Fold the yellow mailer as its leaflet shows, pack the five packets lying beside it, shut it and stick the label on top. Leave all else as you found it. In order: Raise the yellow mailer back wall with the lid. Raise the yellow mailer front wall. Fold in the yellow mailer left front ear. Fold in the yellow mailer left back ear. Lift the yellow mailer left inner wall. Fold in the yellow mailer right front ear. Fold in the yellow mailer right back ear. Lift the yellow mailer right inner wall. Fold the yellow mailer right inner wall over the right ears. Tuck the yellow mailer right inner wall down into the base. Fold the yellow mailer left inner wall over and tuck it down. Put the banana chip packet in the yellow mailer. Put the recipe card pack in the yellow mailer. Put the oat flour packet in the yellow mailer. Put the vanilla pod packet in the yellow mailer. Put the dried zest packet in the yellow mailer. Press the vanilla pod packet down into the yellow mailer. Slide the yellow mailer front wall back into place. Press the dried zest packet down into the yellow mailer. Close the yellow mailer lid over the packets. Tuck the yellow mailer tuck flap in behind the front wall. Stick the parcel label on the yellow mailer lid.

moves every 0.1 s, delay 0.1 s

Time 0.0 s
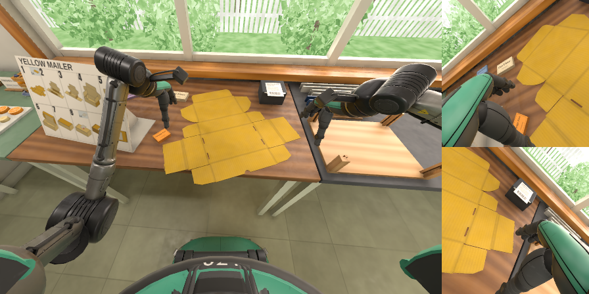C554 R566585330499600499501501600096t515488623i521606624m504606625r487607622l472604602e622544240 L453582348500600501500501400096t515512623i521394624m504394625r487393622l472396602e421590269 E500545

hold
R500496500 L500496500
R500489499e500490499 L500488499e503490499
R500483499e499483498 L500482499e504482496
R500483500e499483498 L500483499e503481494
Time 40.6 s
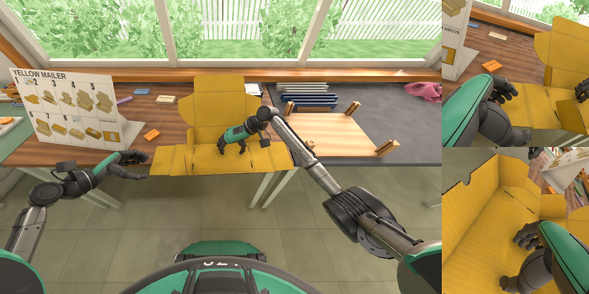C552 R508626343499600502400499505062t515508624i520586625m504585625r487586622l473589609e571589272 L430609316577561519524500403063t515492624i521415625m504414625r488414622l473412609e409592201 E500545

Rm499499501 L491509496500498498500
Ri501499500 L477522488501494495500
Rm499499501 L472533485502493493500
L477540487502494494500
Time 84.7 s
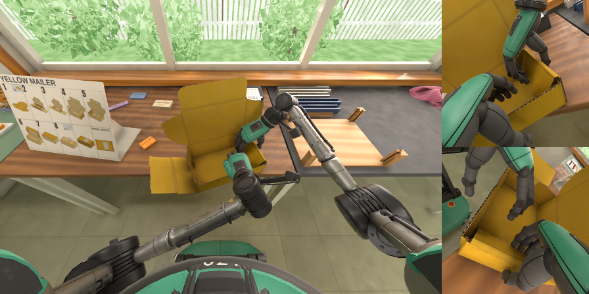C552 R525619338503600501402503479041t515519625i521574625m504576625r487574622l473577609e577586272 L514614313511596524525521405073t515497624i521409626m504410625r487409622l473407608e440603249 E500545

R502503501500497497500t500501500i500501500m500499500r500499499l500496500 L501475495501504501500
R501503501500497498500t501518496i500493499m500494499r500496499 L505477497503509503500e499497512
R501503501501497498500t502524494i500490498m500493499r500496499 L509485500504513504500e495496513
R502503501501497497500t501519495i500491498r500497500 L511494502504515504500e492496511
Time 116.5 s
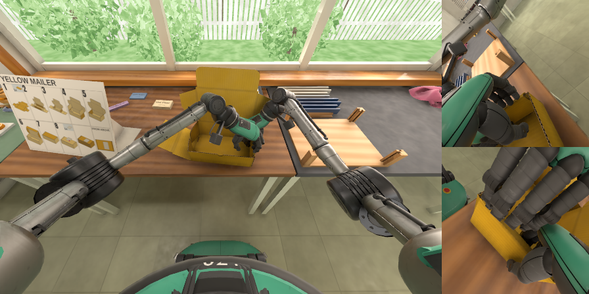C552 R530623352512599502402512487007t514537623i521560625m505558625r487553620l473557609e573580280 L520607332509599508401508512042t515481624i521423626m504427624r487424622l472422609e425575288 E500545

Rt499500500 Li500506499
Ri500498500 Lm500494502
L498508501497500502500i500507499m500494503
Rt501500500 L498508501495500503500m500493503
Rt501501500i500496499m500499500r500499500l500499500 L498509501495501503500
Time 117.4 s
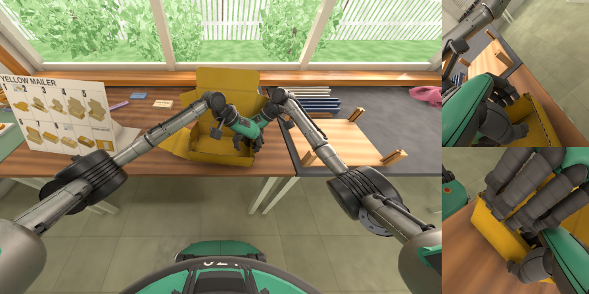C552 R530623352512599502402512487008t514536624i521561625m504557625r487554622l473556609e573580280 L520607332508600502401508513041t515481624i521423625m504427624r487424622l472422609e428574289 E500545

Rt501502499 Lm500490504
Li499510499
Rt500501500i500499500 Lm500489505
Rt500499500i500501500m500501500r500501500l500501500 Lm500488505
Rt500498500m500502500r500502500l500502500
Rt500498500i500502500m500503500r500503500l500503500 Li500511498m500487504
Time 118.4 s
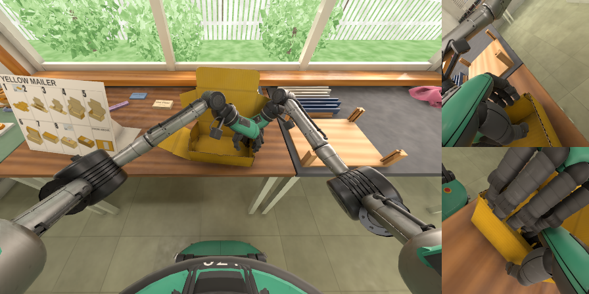C552 R530623352512599502402512487019t515531624i521566625m504564625r487560621l473563609e573580280 L520607333508600502401508512041t515481624i521424626m504427625r487424622l472422609e427574289 E500545

Ri500503500r500509500l500508500
Rr500506500 Lm499484503
Ri500498500 Lm499484503
Rt500499501 Lm499483503
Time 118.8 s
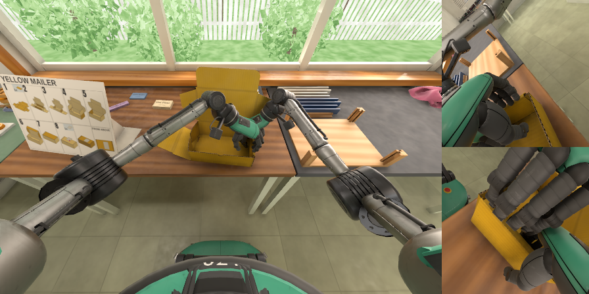C552 R530623352512599502402512487033t514524624i521572625m504571625r487571622l473573610e573580280 L520607333509600502401508512040t515481624i521425625m504427625r487424622l472422609e428574289 E500545

Li500510499
hold
Lm499483503
Rt501500500 Lm499482503
Li500510499
Lm498482503
hold
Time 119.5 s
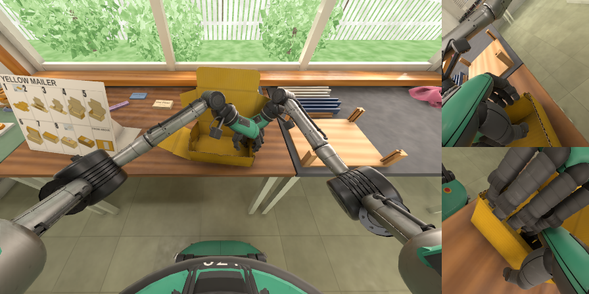C552 R530623352512599502402512487033t515523625i521571625m504571625r487571622l473573610e573580280 L520607333509600501401508512041t515481624i521425625m504426625r487424622l472422609e428574289 E500545

hold
hold
hold
R501502503 Li500512499
hold
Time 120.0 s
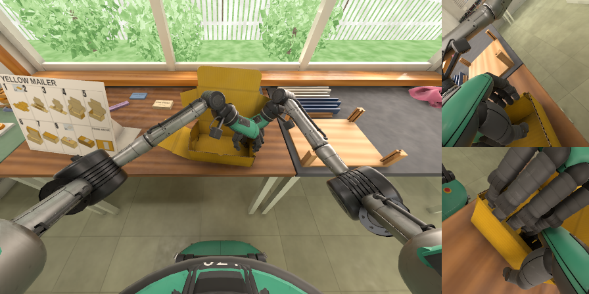C552 R530623352512599502402512487033t515523625i521571625m504571625r487571622l473573610e573580280 L520607333509600501401508512042t515481624i521424625m504425626r487424622l472422609e428574289 E500545

R501502502 Lm498483502
hold
hold
L499503500500500502500i500513498
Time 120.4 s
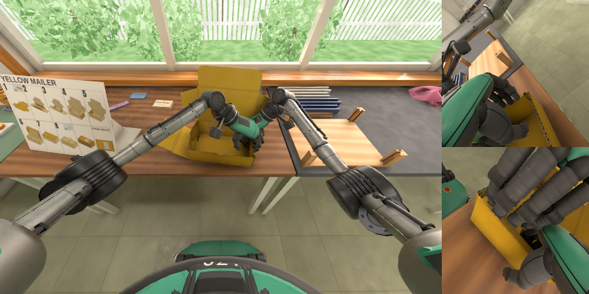C552 R530624353512599502402512487033t515523625i521571625m504571625r487571622l473573610e573580280 L520607333509600501401509512042t515481624i521424626m504424626r487424622l472422609e428574289 E500545

L499494500500500500500
L498486499i500509498m500489501
L497480498i500493501m501510498
R500499499i500499500 L498487497i500490501m502515498
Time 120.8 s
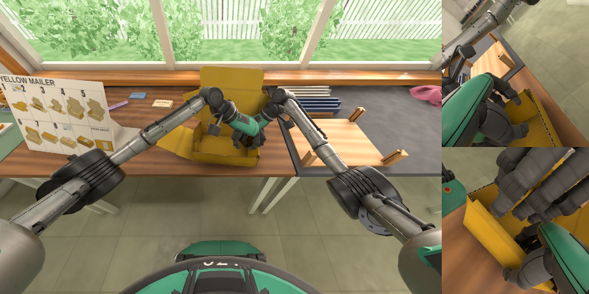C552 R530624352512599501402512487034t515522625i521572625m504571625r487571622l473573610e572580280 L519602332509600501401509512044t515481624i521436624m503410627r487424622l472422609e426574288 E500545

Li500491501
hold
Rt499501499i501498500 L500500500m500502499
Ri500499500m500498500r500497500l500498500
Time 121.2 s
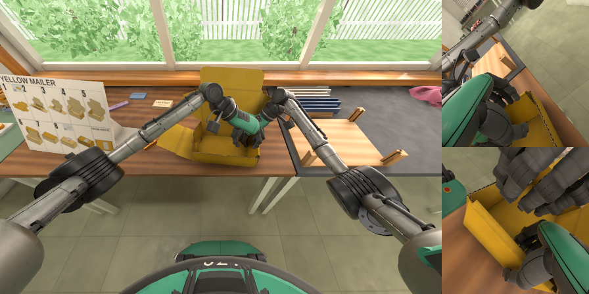C552 R530624352512599502402512487034t515522625i521572625m504571625r487571622l473573610e572580280 L519601331509600501401509512042t515481624i521425625m504424626r487424622l472422609e426573289 E500545

Rt500501500m500495500r500495500l500496500 Lm500501500
R501500499t500500501r500495500
Ri500501500m500495500r500495500l500495500
R501500499m500495500r500495500l500495500
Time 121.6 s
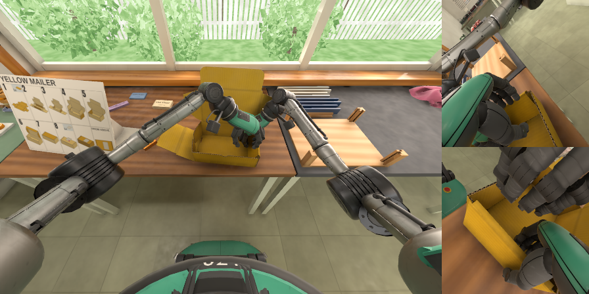C552 R530624352512599502402512487032t515522625i521572625m504567625r487566622l473569610e573580280 L519600331509600501401509512041t515481624i521425625m504425625r487424622l472422609e426573289 E500545

R501500499t500510498i500496499m500498499r500498500l500497500
R501500499t502527492i500486497m501495498
R501500499t504541483i499478494m501491496
Rt505538481i499478492m501488495
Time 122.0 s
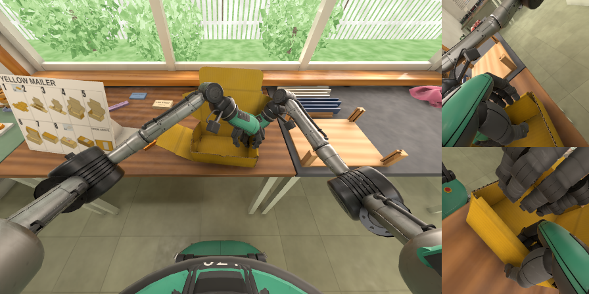C552 R531624352512599502402512487017t515533623i521567625m504563624r487563622l473566610e573580279 L519600331509600501401509512041t515481624i521425625m504425625r487424622l472422609e426573289 E500545

Rt505531484i499476491m500486494r500499500l500499500
Rt505524488m500487495r500496500l500496500
Ri500477491l500495500
Rt505526486i500477491m501487495r500496500l500495500
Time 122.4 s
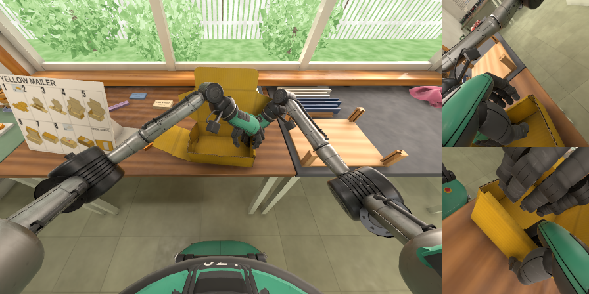C552 R531624352512599501402512487004t515542620i519562624m504559623r487561622l473563610e573580279 L519600331509600501401509512041t515481624i521425625m504425625r487424622l472422609e426573289 E500545

Rt505528486i500477491m501487495r500497500
hold
R500499499t505529485i504477491m501486494r500497500l500498500
R500498498t505530484i504477490m501485493r500497500l500498500
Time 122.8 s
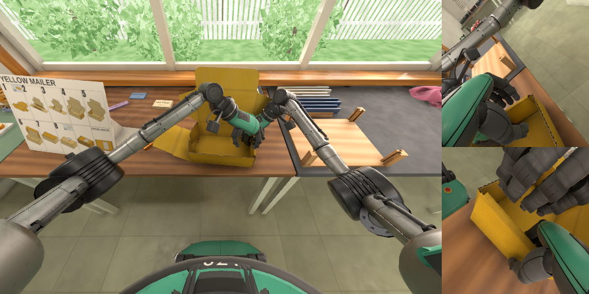C552 R531624352512599501402512487003t515541621i516560624m504558624r487558622l473560610e573580279 L519600331509600501401509512041t515481624i521425625m504425625r487424622l472422609e426573289 E500545

hold
Rt505531483i503476489m501484492r500498500l500498500
hold
hold
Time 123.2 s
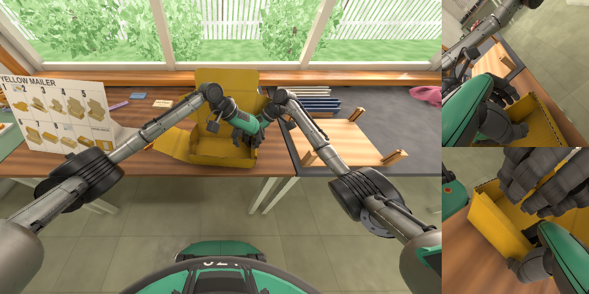C552 R531623351512599502402512487003t518540622i521560624m506556624r487555622l473557610e573581279 L519600331509600501401509512041t515481624i521425625m504425625r487424622l472422609e426573289 E500545

Rt500517493i500489496m499492496
R500500500t499500500i501501500m499499500r500501500l500501500
Rt500499500i501502500m499501500r500502500l500502500
Rt500499500i501502500m499502500r500503500l500503500
Rt500500499l500503500
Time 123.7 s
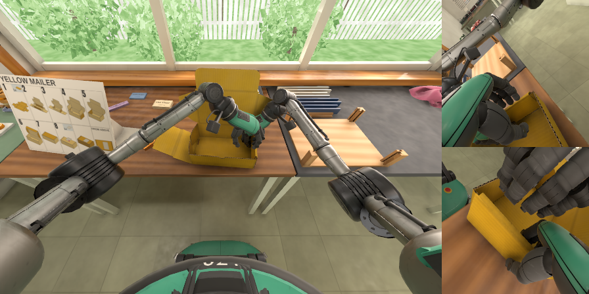C552 R531623351512599502402512487007t518537623i521562624m506558625r487555622l473558610e573581279 L519601331509600501401509512041t515481624i521425625m504425625r487424622l472422609e426573289 E500545

hold
Rm500500499
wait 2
Rt497496502i500501501m499501501r500504500l499503500
Rt498502500i499498500m499499500r500501500l499499500
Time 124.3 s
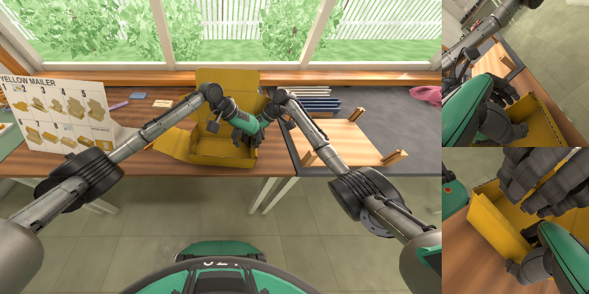C552 R531623351512599502402512487009t518536622i522563625m505559624r487557622l473560610e573581279 L519601331509600501401509512041t515481624i521425625m504425625r487424622l472422609e426573289 E500545

Rt499510497i499494498m499497499
Rt501513496r500498500
Rt501506499i500496499m500498500 L503504498500499500500
Rt501500500i500499500r500498500l500499500 L509511496500496501500
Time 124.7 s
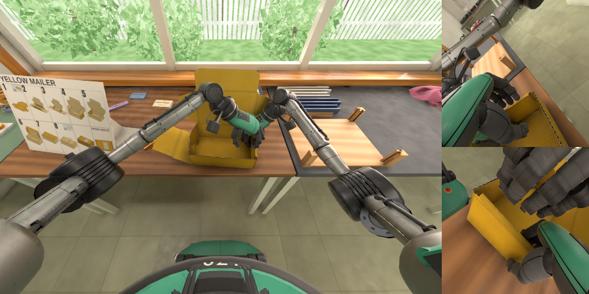C552 R531623351512599502402512487006t516539622i521561624m504558624r487558622l472560610e573581279 L519601331509600501401509512041t515481624i521425625m504425625r487424622l472422609e426573289 E500545

Rt500498501i500499500m500500501 L511514495500496502500
Rm500499500r500498500l500498500 L506511498500498501500
Rt500499501i500499500 L501509500
Rt500499500 L499509500e498501499
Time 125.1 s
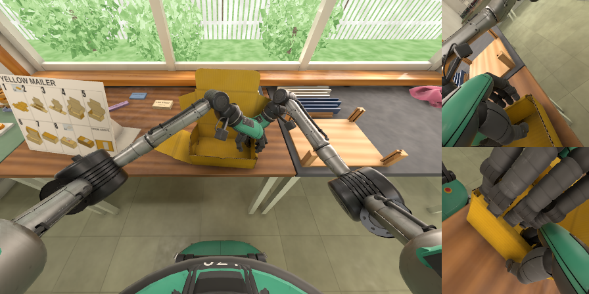C552 R531623351512599502402512487009t516536623i521562625m504559625r487556622l472558610e573581279 L522605330507600501401507508041t515481624i521425625m504425625r487424622l472422609e428574288 E500545

L499507499e498500500
hold
Ri500500501 L499506500m500498501
Rt499499500 Lm500497501
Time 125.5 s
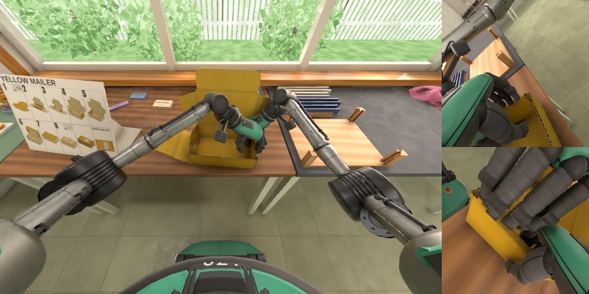C552 R531623351512599502402512487010t516535624i521562625m504558625r487555622l472557610e573581279 L522607330508600502401508508041t515481624i521425625m504427625r487424622l472422609e427574289 E500545

hold
Ri500499499 Lm499496501
Rt500503500i500498499 Li500500501
Rt500504500 Lm499496502
Ri500498499
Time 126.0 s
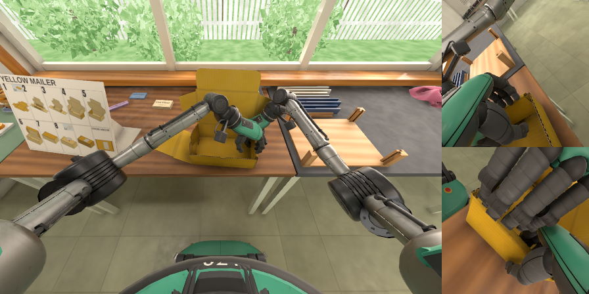C552 R531623351512599502402512487011t516534624i521562625m504558625r487555622l472557610e573581279 L522607330509600502401509508041t515481624i521424625m504426624r487424622l472422609e427574288 E500545

Rt500504499i500497499m500498499 Li501501500m500496502
Rt500505498 Lm500495502
Rt500505498i500497499
Rt500506498i500496499m500498499r500499500l500499500
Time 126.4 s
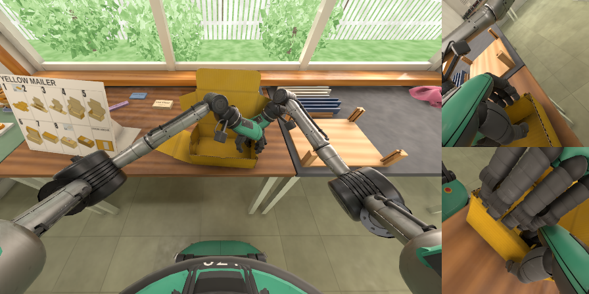C552 R531623351512599502402512487008t516536624i521561625m504558625r487555622l472557610e573581279 L522607330509600502401509508041t515481624i521424626m504427625r487424622l472422609e427574288 E500545

Li500501500m499494502
hold
Li500502500m499493502
Rm500499500
Rt500506498 Lm499492502
Rt500507498
Rt500505499i500498500
Rt500503499i500499500 Lm499492502
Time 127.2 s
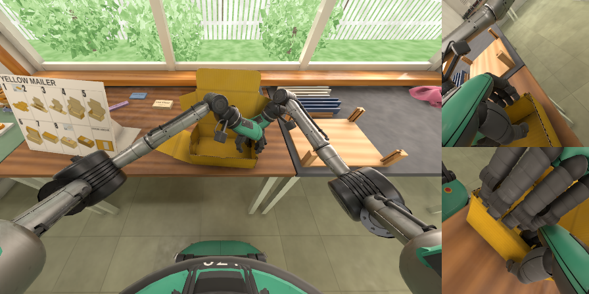C552 R531623351512599502402512487007t515536624i521560625m504556625r487555622l472556610e573581279 L522607330509600502401509508041t515481624i521424626m504426625r487424622l472422609e427575288 E500545

Rt500502499 Lm499491502
Rm500500501
hold
Rt500503500i500500499 Li501504499
Rt500502500 Lm500491502
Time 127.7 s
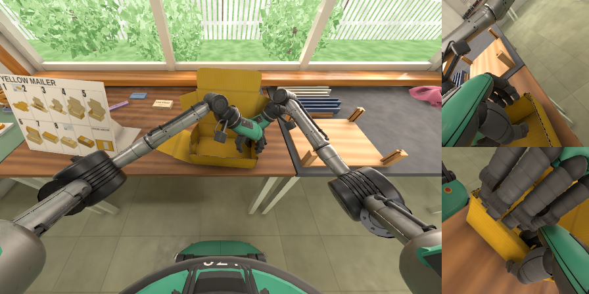C552 R531623351512599502402512487008t515535624i521560625m504557626r487555622l472556610e573581279 L522607330509600502401509508042t515481624i521424626m504426625r487424622l472422609e427575288 E500545

Ri499500500m500500499
Li500504500
Ri500499500 Lm499490503
Li500505500
